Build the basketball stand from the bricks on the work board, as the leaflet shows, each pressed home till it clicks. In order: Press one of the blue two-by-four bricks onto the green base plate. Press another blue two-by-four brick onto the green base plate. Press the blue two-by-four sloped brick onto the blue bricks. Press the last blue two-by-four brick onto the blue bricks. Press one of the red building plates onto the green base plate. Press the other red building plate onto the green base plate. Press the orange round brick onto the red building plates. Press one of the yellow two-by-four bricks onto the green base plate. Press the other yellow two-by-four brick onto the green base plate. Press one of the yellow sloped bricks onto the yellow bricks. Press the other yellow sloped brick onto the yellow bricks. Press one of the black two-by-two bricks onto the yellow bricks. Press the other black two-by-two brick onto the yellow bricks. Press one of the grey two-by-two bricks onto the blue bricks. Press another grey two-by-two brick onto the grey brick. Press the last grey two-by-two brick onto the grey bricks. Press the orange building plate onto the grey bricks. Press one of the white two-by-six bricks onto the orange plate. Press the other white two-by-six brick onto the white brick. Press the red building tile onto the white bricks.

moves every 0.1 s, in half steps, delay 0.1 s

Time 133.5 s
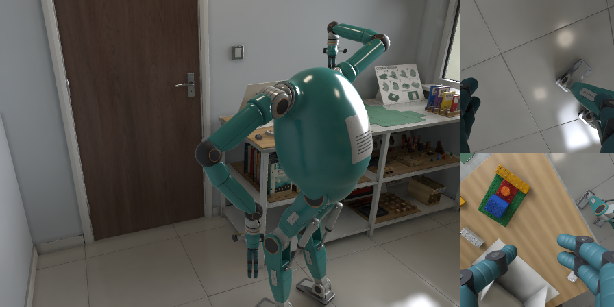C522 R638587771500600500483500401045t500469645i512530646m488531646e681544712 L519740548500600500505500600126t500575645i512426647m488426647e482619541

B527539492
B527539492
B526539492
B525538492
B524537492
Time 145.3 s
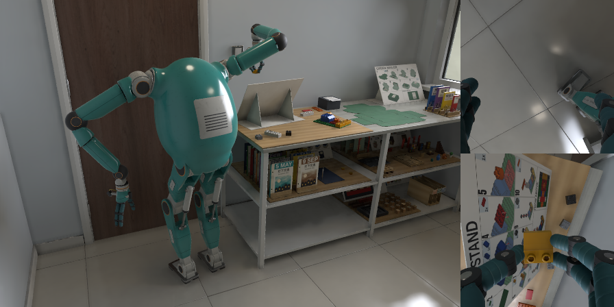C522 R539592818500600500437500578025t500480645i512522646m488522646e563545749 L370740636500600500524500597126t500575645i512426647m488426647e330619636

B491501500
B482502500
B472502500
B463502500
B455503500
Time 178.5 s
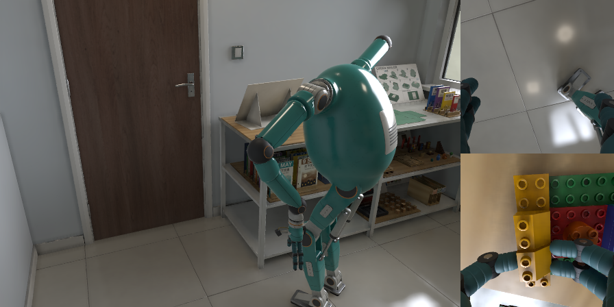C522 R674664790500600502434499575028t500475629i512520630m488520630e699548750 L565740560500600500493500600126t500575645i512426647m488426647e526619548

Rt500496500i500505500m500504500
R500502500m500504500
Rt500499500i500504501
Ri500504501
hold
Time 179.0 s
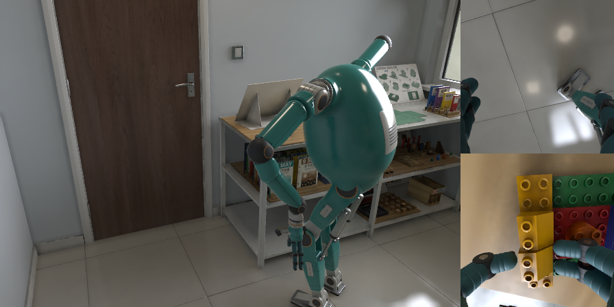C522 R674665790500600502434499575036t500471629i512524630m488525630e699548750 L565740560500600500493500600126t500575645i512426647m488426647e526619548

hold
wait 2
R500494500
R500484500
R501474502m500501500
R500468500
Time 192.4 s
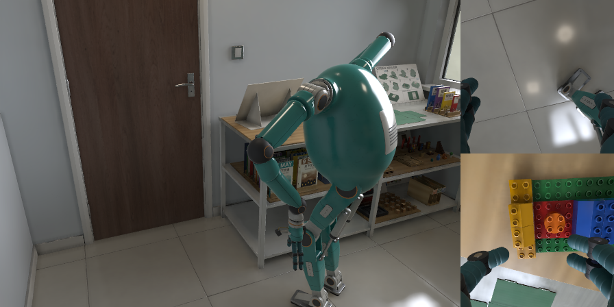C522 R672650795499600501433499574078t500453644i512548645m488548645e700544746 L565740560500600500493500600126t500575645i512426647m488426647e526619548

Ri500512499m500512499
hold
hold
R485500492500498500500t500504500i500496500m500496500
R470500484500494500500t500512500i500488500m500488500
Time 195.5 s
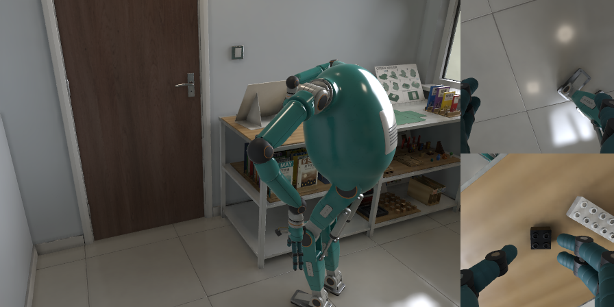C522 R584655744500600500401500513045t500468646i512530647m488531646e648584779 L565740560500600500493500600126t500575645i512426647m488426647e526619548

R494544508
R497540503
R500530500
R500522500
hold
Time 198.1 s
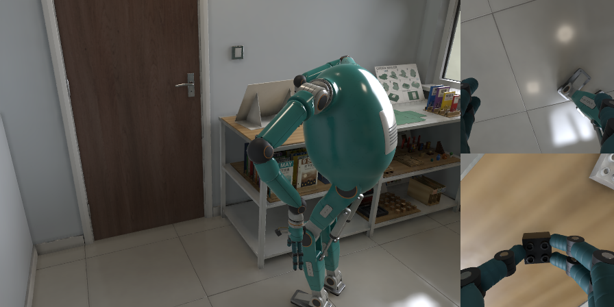C522 R598655754500600500404499528025t500479644i512521646m488521646e663578777 L565740560500600500493500600126t500575645i512426647m488426647e526619548

R600492554499518498500
R601492551499518498500
R602492553500518500500
R602494553500518500500
R602494555499520498500e549444441
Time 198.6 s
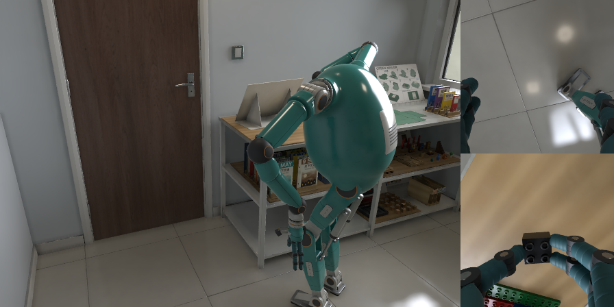C522 R626652769499600501410499544025t500479644i512521646m488521646e688558763 L565740560500600500493500600126t500575645i512426647m488426647e526619548

R602492553499520498500e542456446
R600492554500518500500
R602494555500518500500
R602494553499520498500
R600494554499520498500
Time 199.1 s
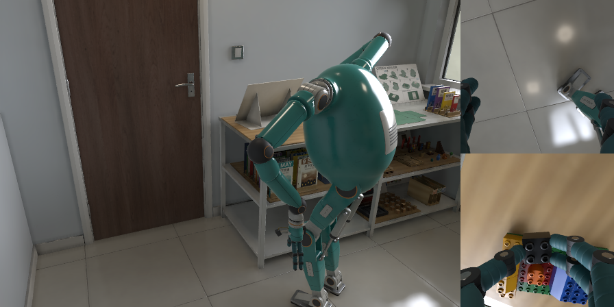C522 R654650784499600500420499560025t500479644i512521646m488521646e698545749 L565740560500600500493500600126t500575645i512426647m488426647e526619548

R600496554500518500500
R599500552502518499500
R587508545502516499500e510512497
R567518536499512498500
R537526520499508498500
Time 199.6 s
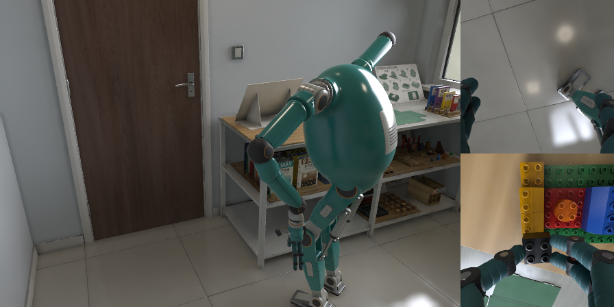C522 R680651797499600501431499573025t500479644i512521646m488521646e701543744 L565740560500600500493500600126t500575645i512426647m488426647e526619548

R514530506
R502520499
hold
hold
R500500500
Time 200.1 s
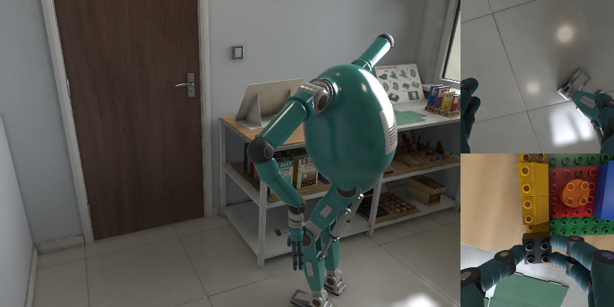C522 R683656798500600500433500574025t500479644i512521646m488521646e700546747 L565740560500600500493500600126t500575645i512426647m488426647e526619548

R500502500
R494506495503500503500
R491512490504500505500
R493510490502502506500
R494508493501502504500
R496508499
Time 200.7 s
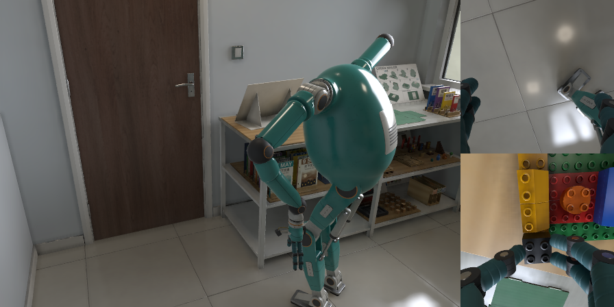C522 R681658797497600502434496575025t500479644i512521646m488521646e700546747 L565740560500600500493500600126t500575645i512426647m488426647e526619548

R499508498t500527488i500477490m500477491
hold
hold
R502502499501498502500
hold
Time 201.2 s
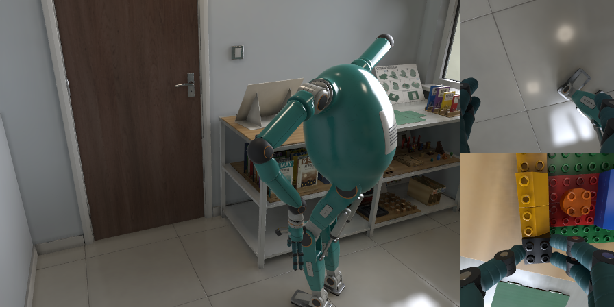C522 R681659797496600503434496575025t500479644i512521646m488521646e700547747 L565740560500600500493500600126t500575645i512426647m488426647e526619548

R499500498502500501500
R499500498
R500502500500500500500
R500504500
R500506500
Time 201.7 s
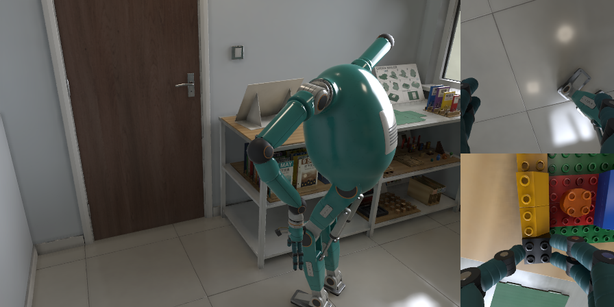C522 R681659797495600504433494574025t500479644i512521646m488521646e701546747 L565740560500600500493500600126t500575645i512426647m488426647e526619548

R500510500
R500514500
R500518500
R500520500
R500520500
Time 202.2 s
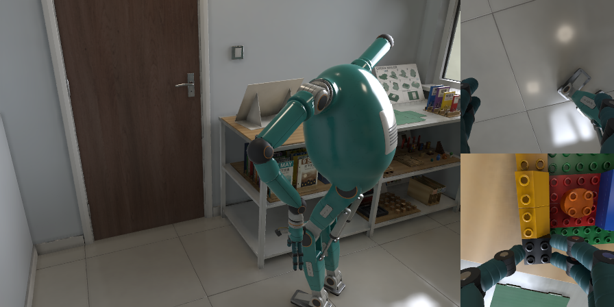C522 R681660797495600504434494574025t500479644i512521646m488521646e700547748 L565740560500600500493500600126t500575645i512426647m488426647e526619548

R500522500t500528487i500478492m500478492
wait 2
R500514500t500521491i500483494m500483494
R500506500t500507498i500494499m500494499
R500502500t500499500i500501500m500501500
R500498500t500498500i500502500m500502500
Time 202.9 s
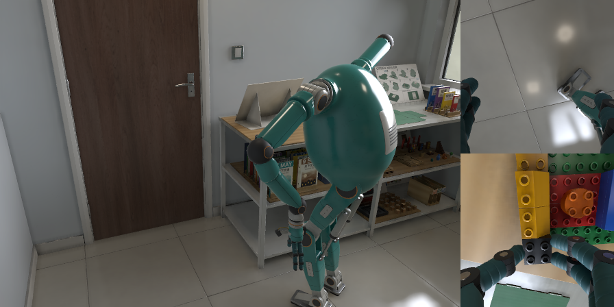C522 R681660797495600504433494574027t500478644i512522646m488522646e700547748 L565740560500600500493500600126t500575645i512426647m488426647e526619548

R500494500t500497500i500503500m500503500
R501486502t500496500i500503500m500503500
R501468502t500493500i500506500m500506500
R499452502t500494501
R497436509499500498500i500504500m500504500
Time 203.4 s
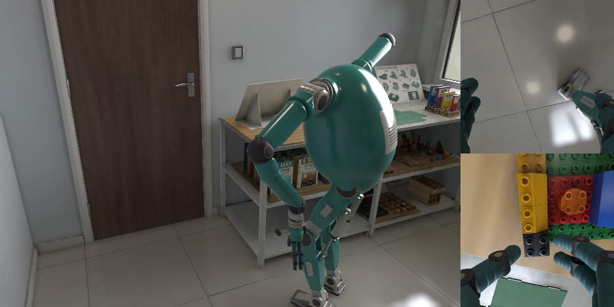C522 R681655797495600504433494574039t500471645i512528646m488528646e701545746 L565740560500600500493500600126t500575645i512426647m488426647e526619548

R495424518
R493416525498502499500t500499500
R492412528498502499500
R492412530497500497500
R492412530
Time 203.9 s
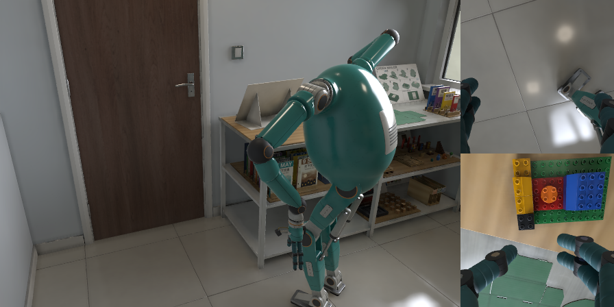C522 R679633802497600503434496575045t500468645i512530646m488530646e703540739 L565740560500600500493500600126t500575645i512426647m488426647e526619548

R493412531499502498500
R493412531499502498500
R490412530497500497500
R490414530
R492422528498502499500
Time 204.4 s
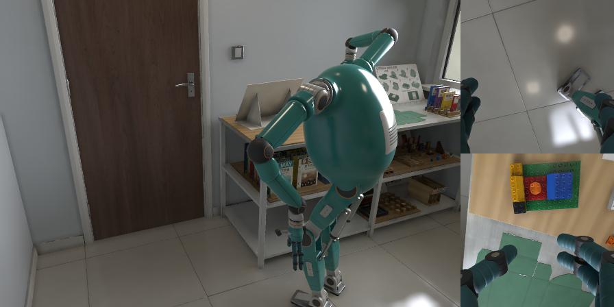C522 R677608810499600501434499575045t500468645i512530646m488530646e701539740 L565740560500600500493500600126t500575645i512426647m488426647e526619548

R494434523499502498500
R495450518
R498466513499500498500
R498484507
R499496502
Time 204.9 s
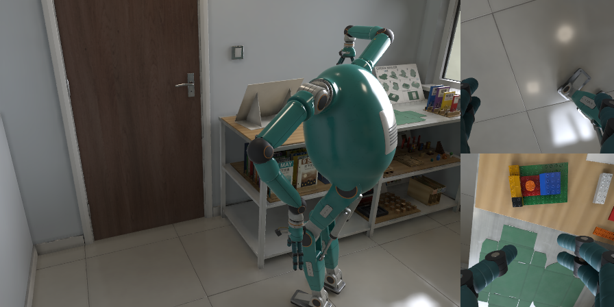C522 R676593815500600500434500575045t500468645i512530646m488530646e698540744 L565740560500600500493500600126t500575645i512426647m488426647e526619548

hold
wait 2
B501502500
B504506501
B507510502
B510514503
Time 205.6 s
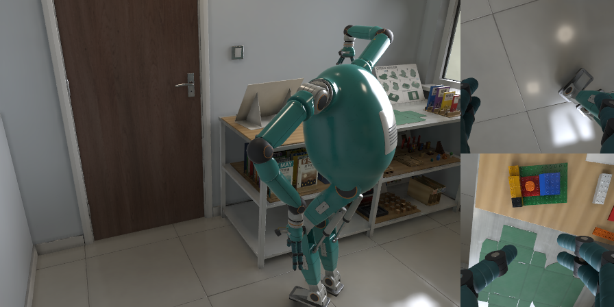C522 R675593815500600500434500575045t500468645i512530646m488530646e697540744 L564740560500600500492500600126t500575645i512426647m488426647e525619547

B512517503
B515521504
B517524504
B519528505
B521530505
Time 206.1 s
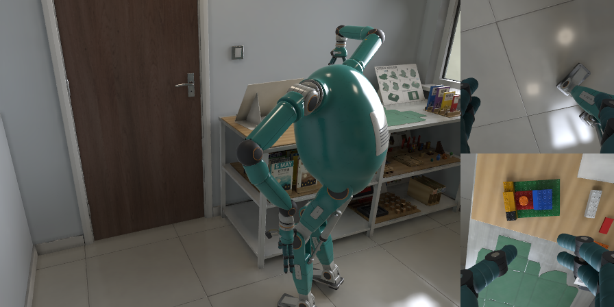C522 R661593812500600500433500574045t500468645i512530646m488530646e683540741 L553740555500600500491500600126t500575645i512426647m488426647e515619542

B523532506
B524534506
B525536506
B526537507
B526538507
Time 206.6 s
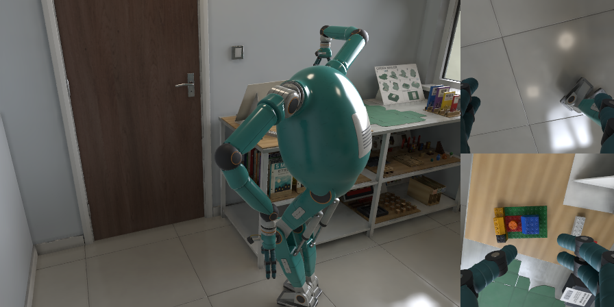C522 R636593805500600500431500573045t500468645i512530646m488530646e660540736 L534740547500600500489500599126t500575645i512426647m488426647e496619532

B526538507
B526538507
B526538507
B526537506
B525535506
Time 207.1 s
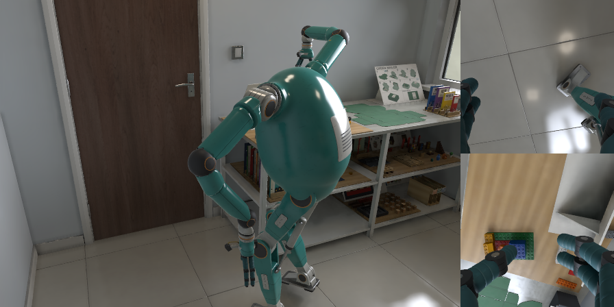C522 R608593797500600500429500571045t500468645i512530646m488530646e634540728 L512740536500600500486500599126t500575645i512426647m488426647e475619521

B523533506
B522531506
B520528505
B518525505
B515522504
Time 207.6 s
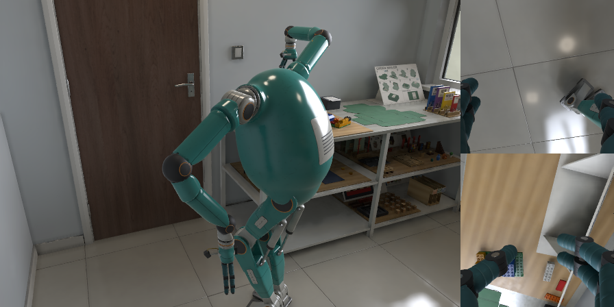C522 R583593790500600500428500569045t500468645i512530646m488530646e611540722 L494740527500600500484500599126t500575645i512426647m488426647e457619511

B513519503
B510515502
B508511502
B505507502
B503504501
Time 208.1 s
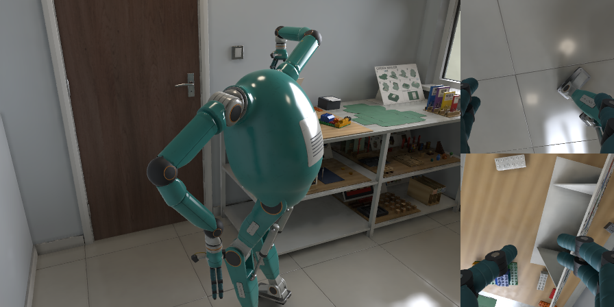C522 R571593786500600500427500569045t500468645i512530646m488530646e599540718 L484740521500600500483500599126t500575645i512426647m488426647e448619505

B506501500
B516498501
B530497503
B543496504
B552496505
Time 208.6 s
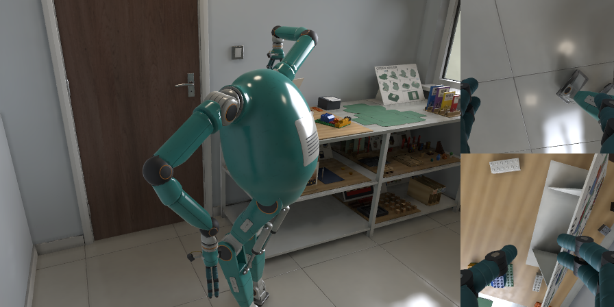C522 R565593789500600500427499568045t500468645i512530646m488530646e592540721 L479740524500600501482499598126t500575645i512426647m488426647e442619508

B558496505
B561495505
B561495505
B557495505
B549496504
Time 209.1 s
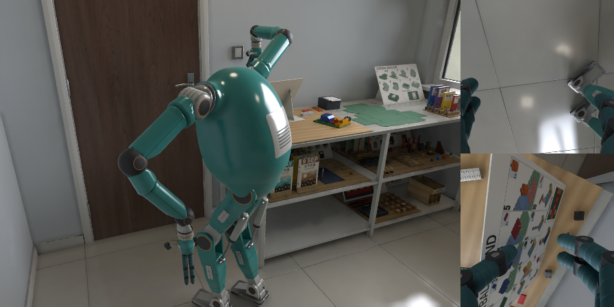C522 R534593808500600500425500567045t500468645i512530646m488530646e564540741 L454740542500600500481500598126t500575645i512426647m488426647e418619525

B540497504
B528498503
B515498501
hold
hold
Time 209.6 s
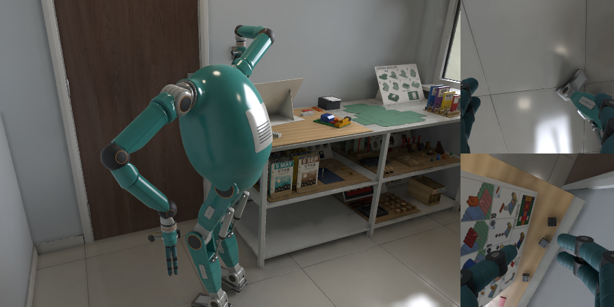C522 R515593820500600500425500566045t500468645i512530646m488530646e547540753 L439740553501600500479500598126t500575645i512426647m488426647e403619535

hold
hold
hold
hold
hold
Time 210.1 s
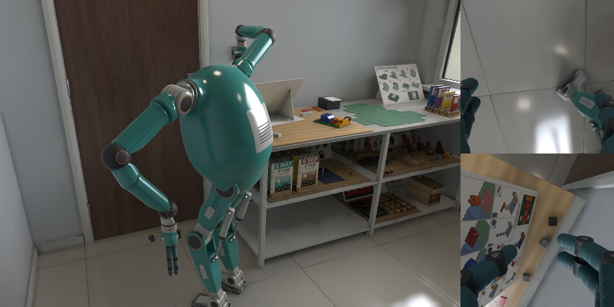C522 R516593820500600500425500566045t500468645i512530646m488530646e547540753 L440740552500600500479500598126t500575645i512426647m488426647e403619535

hold
hold
R499514504
R498530509
R496550516
R496566520
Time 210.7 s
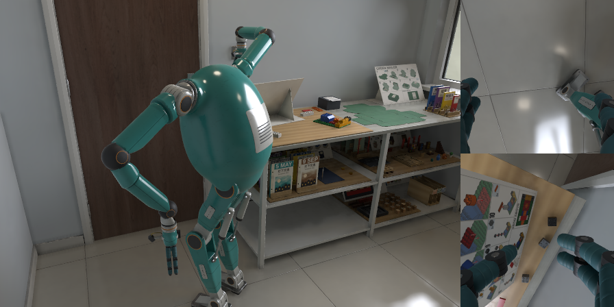C522 R516596821500600500425500566045t500468645i512530646m488530646e547541754 L440740552500600500479500598126t500575645i512426647m488426647e403619535

R495580525
R495588526
R496590528
R495590526
R494590527
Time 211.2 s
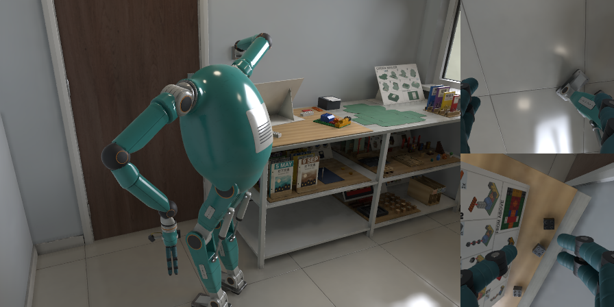C522 R515618828500600500425500566045t500468645i512530646m488530646e543547761 L440740552500600500479500598126t500575645i512426647m488426647e403619535

R494590527
R495590526
R497588524
R496580520
R498570513
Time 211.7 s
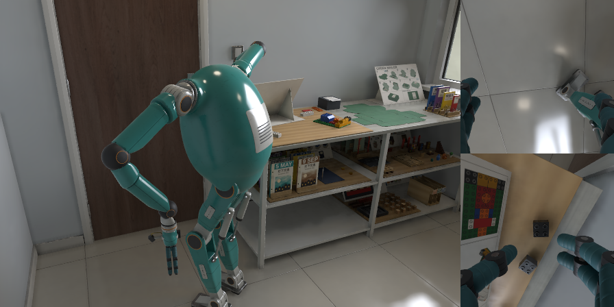C522 R513643835500600500425500566045t500468645i512530646m488530646e536559770 L440740552500600500479500598126t500575645i512426647m488426647e403619535

R500554506
R501536502500502500500
R500518500
hold
hold
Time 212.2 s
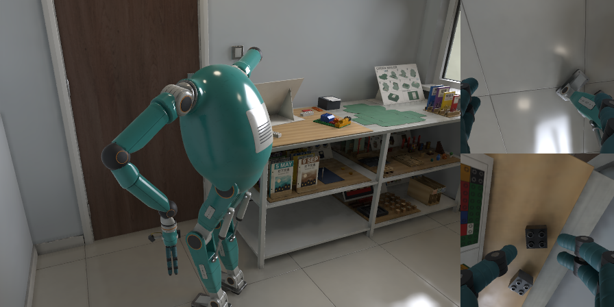C522 R513655837500600500426500567045t500468645i512530646m488530646e532565773 L440740552500600500479500598126t500575645i512426647m488426647e403619535

R500500500
R500502500
R502516501
R504532501500502500500
R502538501
R501534502
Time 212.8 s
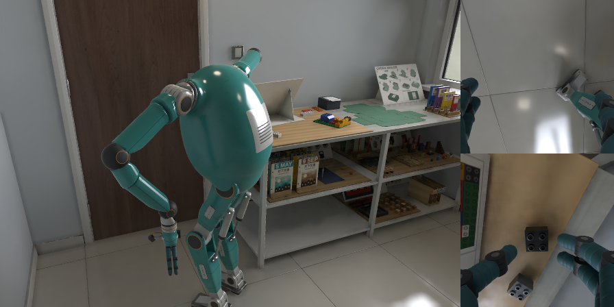C522 R513659837500600500426500567045t500468645i512530646m488530646e532567774 L440740552500600500479500598126t500575645i512426647m488426647e403619535

R502526499
R500518500
hold
R500502500
hold
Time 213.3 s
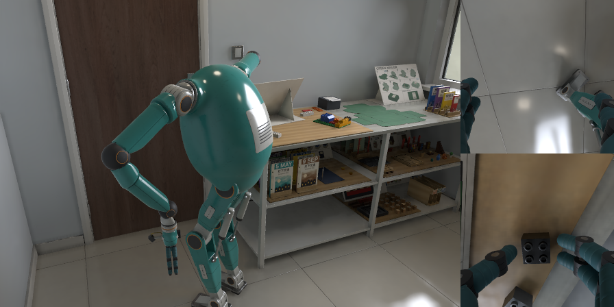C522 R513665838500600500426500567045t500468645i512530646m488530646e530571775 L440740552500600500479500598126t500575645i512426647m488426647e403619535

hold
Rt500505500i500495500m500495500
R500498500501502502500
Rt500505500
R502500499500500500500t500505500i500496500m500496500
Rt500505500i500496500m500496500
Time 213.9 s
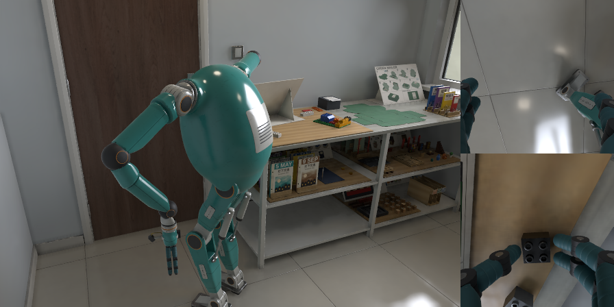C522 R513665838499600500427499568035t500474645i512526646m488526646e531571775 L440740552500600500479500598126t500575645i512426647m488426647e403619535

Rt500505500i500496500m500496500
Rt500505500i500496500m500496500
R500498500t500505498i500497499m500497499
R498490501t500516494i500488496m500488496
R498478501t500526488i500480492m500480492
R499458498t500528487i500478492m500478492
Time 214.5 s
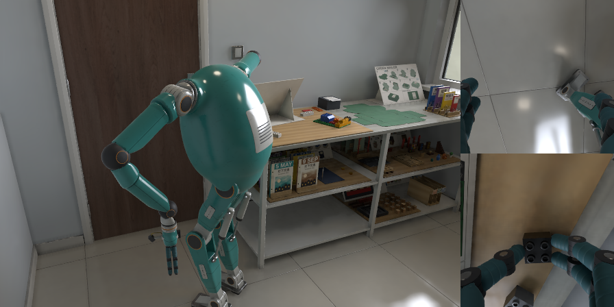C522 R514664838500600500427500568027t500478645i512523646m488523646e531570775 L440740552500600500479500598126t500575645i512426647m488426647e403619535

R499442498500498500500i500477492m500477492
R497424497t500527487
R493410492500496500500
R493404490500494500500
R493404490500494500500
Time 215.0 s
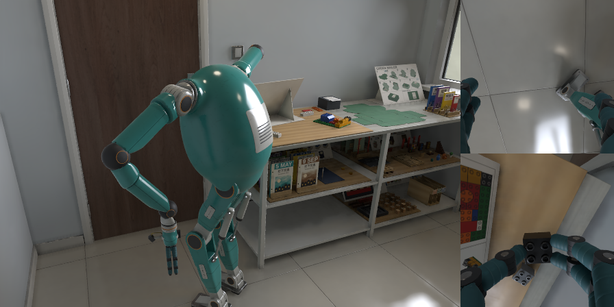C522 R513647836500600501425499566025t500479645i512522646m488522646e535561771 L440740552500600500479500598126t500575645i512426647m488426647e403619535

R495404489
R493404490498496501500
R493404490498494499500
R493404492e512488486
R493404490500496500500
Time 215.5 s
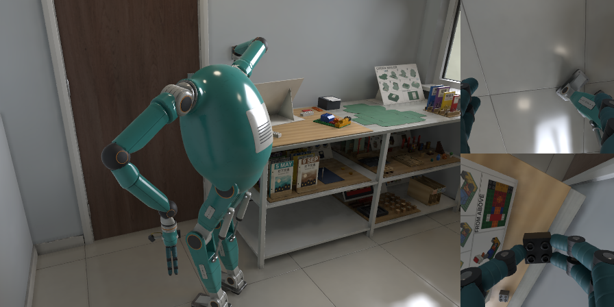C522 R511620833500600500422500562025t500479645i512522646m488522646e539551765 L440740552500600500479500598126t500575645i512426647m488426647e403619535

R493406490500494500500
R495418491
R496430493498496501500
R496450495
R497468497
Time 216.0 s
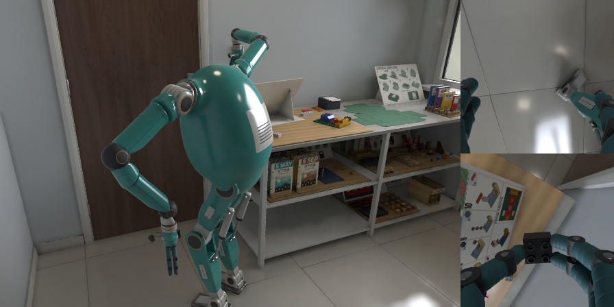C522 R510596830500600500419500559025t500479645i512522646m488522646e541549763 L440740552500600500479500598126t500575645i512426647m488426647e403619535

R498484499
hold
hold
hold
B496500495
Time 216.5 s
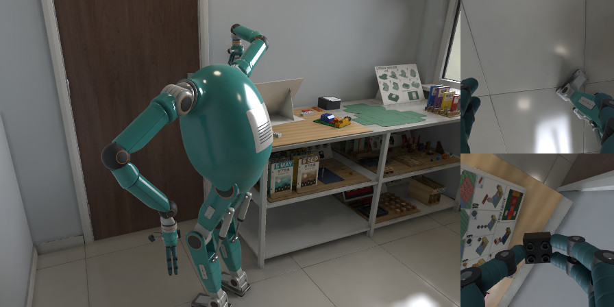C522 R509592829500600500419500559025t500479645i512522646m488522646e540549764 L440740552500600500479500598126t500575645i512426647m488426647e403619535

B485501482
B471503465
B459505450
B452505441
B450505439
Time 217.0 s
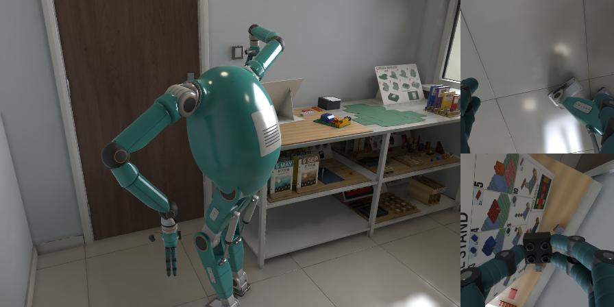C522 R543592817500600500427500568025t500479645i512522646m488522646e560550752 L441740550500600500491500600126t500575645i512426647m488426647e403619537

B455505444
B465504456
B478503472
B491500488
B494494490
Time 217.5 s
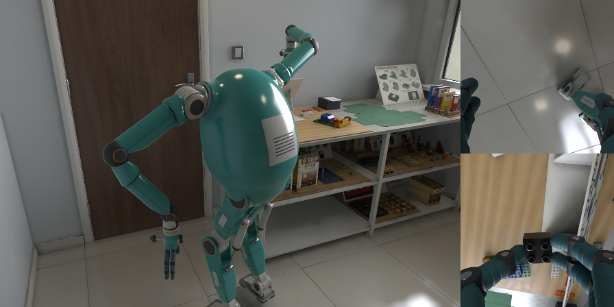C522 R587592793499600500439499579025t500479645i512522646m488522646e597549723 L442740547500600501508499600126t500575645i512426647m488426647e402619541

R496504507499500498500 B487487478
B476480462
B467474451
B463471446
B464472447
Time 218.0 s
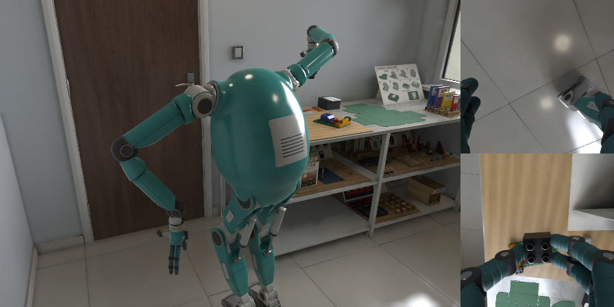C522 R623592781500600500449500586025t500479645i512522646m488522646e620549712 L448740555500600500520500598126t500575645i512426647m488426647e407619551

B468475452
B474479459
B482485472
B492493487
hold
